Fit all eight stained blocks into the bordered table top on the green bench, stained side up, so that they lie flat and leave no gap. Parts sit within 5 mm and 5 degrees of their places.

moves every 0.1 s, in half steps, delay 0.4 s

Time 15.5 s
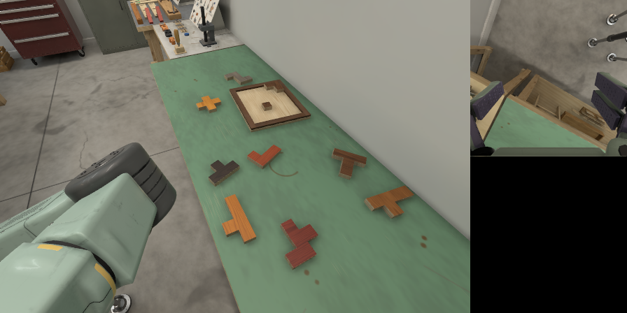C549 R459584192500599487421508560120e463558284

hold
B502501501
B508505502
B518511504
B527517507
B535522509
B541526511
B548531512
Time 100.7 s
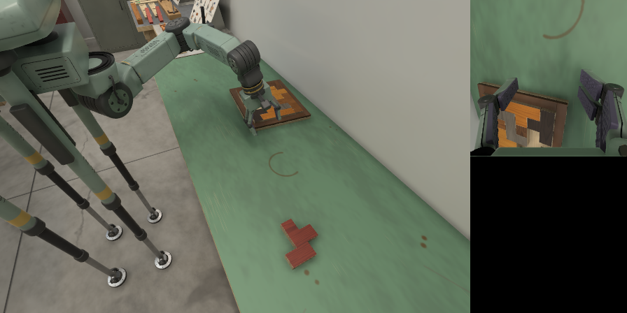C549 R524626391532595501411531466088e450577465

R525500365488496500500e570512410
R525502365490496506500
R525502367496496516500
R523504369503498528500
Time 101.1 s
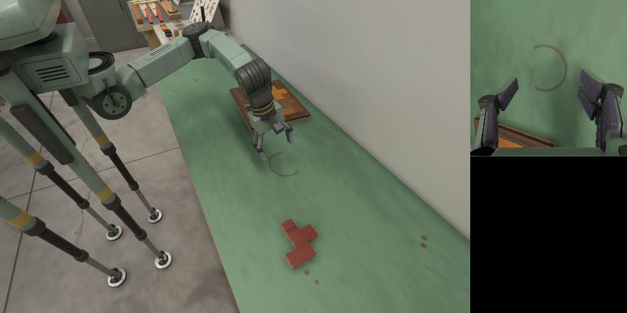C549 R530626363533594494412529462088e468576450

R521506373511496536500
R519510380513496536500
R515514388513496530500
R514522412508498520500
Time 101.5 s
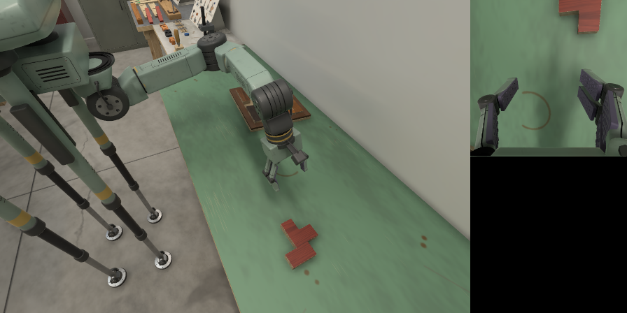C549 R535626335526596491411519458088e483577427

R511524442504498508500
R507522470
R504512488
hold
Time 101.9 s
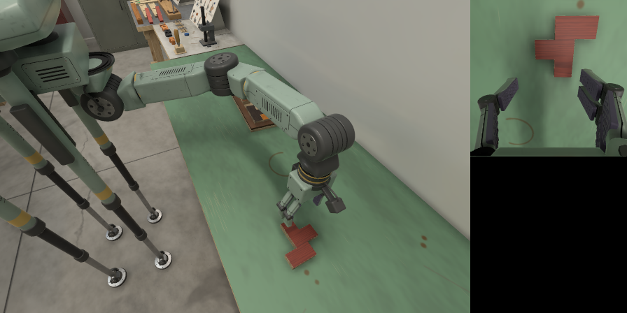C549 R538628311502600499410501457088e490578392

hold
R502500502
R502506502
R502520504
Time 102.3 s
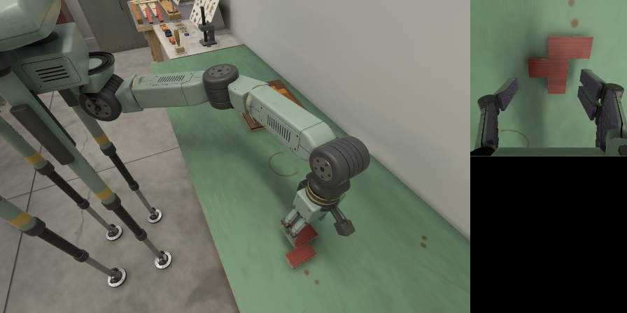C549 R539632305500600501410500456088e490580379

R502534504
R502544502
R500544500
R500532500
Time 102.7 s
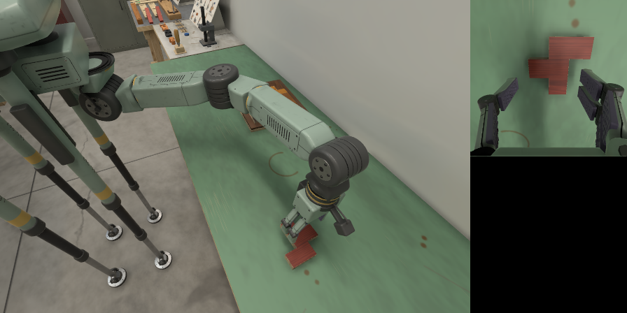C549 R540633305500600500410500456088e490580380

R500520500
hold
hold
R500500500500500498460
